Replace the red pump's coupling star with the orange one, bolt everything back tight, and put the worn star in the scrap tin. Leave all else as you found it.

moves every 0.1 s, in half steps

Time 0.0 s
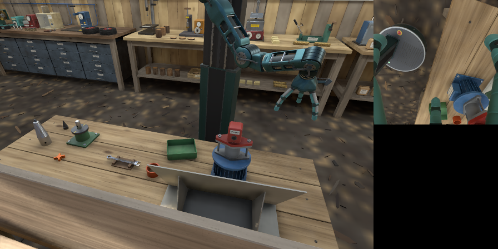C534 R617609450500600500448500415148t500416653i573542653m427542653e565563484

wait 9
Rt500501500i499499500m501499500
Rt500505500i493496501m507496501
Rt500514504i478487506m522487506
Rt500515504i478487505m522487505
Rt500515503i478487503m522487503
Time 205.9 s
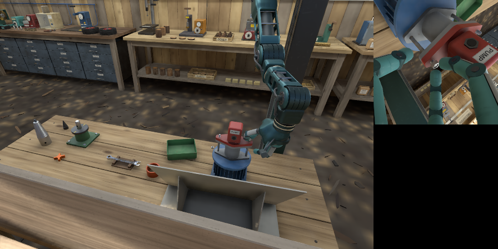C534 R558616406469572563468430564033t500454652i513507652m489507652e575553448

R498514501500520500500
R506510506500470500500
R510504508498438501500
R511504512500424500500m502499500
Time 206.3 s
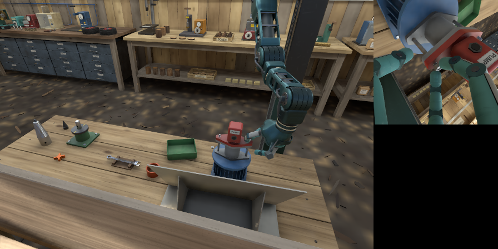C534 R559618406459572556457431558034t500454652i513507653m487508653e577556450

R508502512500422500500i498499500
R506502513500422500500m503498499
R504502514500422500500i497498499m504498498
R502502513503422501500i496498499m505497497
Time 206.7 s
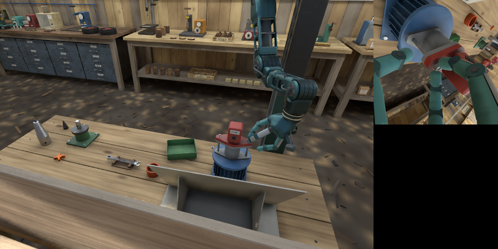C534 R560618408434572520431431522034t500454652i512507653m487507653e581568464

R500502514503422501500m506497497
R497502514501420502500i496498498
R496504512501422502500
R494504513501422502500
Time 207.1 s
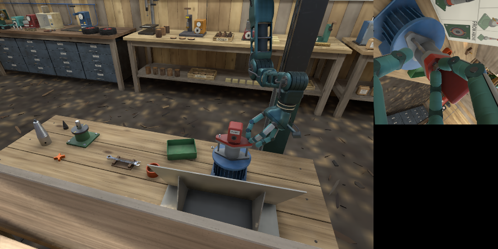C534 R560618409432572485430430486033t500454652i512507652m488507652e581576479

R493502512502428499500
R494494506502454499500
R497488502501482502500
R500490500i501501500m498501501
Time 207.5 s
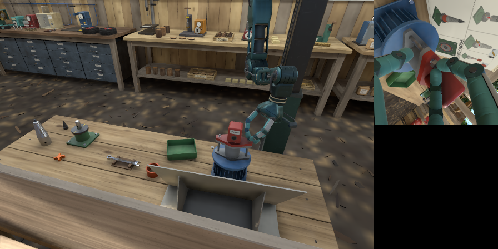C534 R559616410441572463439430463028t500454652i509505651m492505651e579579488

hold
hold
hold
R498492501499508491500t500502500i504502493m496502493
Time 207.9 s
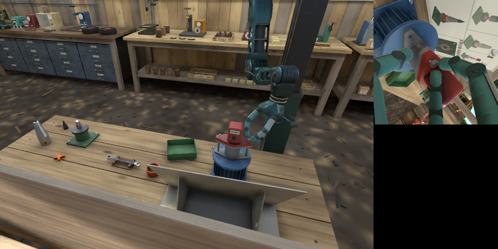C534 R560616410441572464438431463033t500454652i512507652m488507652e579579488

R497486499498520482500t500508493i507504484m493504484
R496490493498540465500t500511488i507504486
R493498490501554451500t500512486
R491502489506562441500t500511491
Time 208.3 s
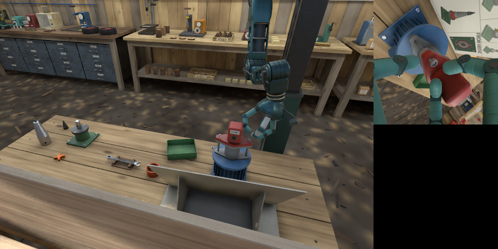C534 R559614409455587481413452487033t500467639i518511637m482510637e576577481

R489502491511564433500t500507495
R487500492513564429500t500505498
R487500494513558433500t500506499
R492500498508536458500t500499500i498499499m502499499
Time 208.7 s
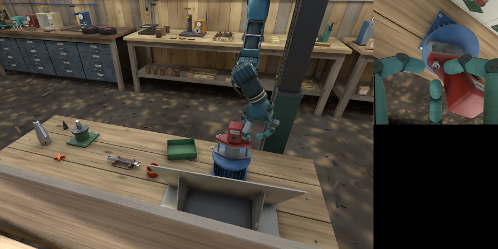C534 R557615408498600501404498527029t500475637i519511637m481511636e565572473

R500498500t500501498i495497497m505497497
Rt500501499i499499499m501500499
Rt500506498i497498498m503498498
Rt500507498i495497497m505497497
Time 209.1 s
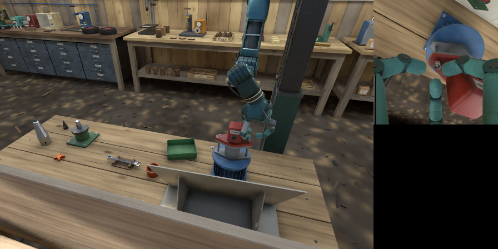C534 R558615408500600501404500529024t500476635i516509635m484509635e563572473

R498502501500500500500t500502502i503502502m497502502
R498504501t500499502
R498510501i505503503m495503503
R498514501
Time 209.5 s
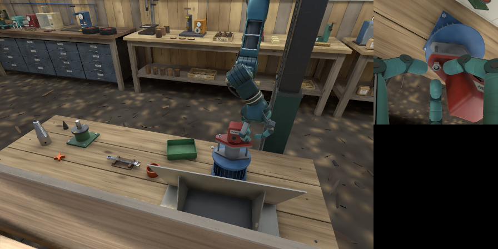C534 R558616408500600501404500529026t500478636i518511636m482511636e563572473

R499516503
R499514503
R498512501
R497512499
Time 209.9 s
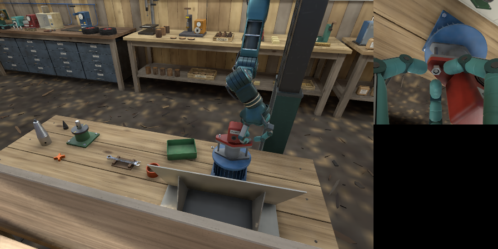C534 R558619408500600501404500529027t500478636i519511636m481511636e564573474

R500512500
R501508502
hold
R500500500
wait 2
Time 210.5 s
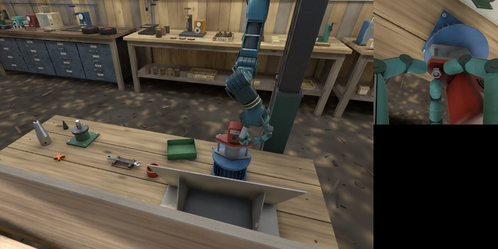C534 R558621409500600501404500529027t500478636i519511636m481511636e564573474

Rt500506500i496497500m504498500
hold
Ri496497500m504498500
Rt500504500i495497500m504498500
